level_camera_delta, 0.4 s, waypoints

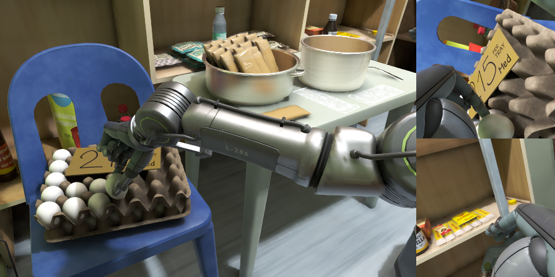R 868 307 1279, -76 57 32, 25 -19 95, 114, tips 18 -13 147, 25 124 148, 5 125 149, -15 125 145, -33 123 122. L -185 399 480, -51 85 -14, 26 0 -96, 22, tips 18 -28 148, 18 -82 149, 7 -53 77, -11 -49 70, -26 -48 63. Camera 965, 0 53 85, 100 0 0

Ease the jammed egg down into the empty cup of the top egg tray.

R500500500 L508528497501501500484t500493499i501506499m500500501r499499498l500500499
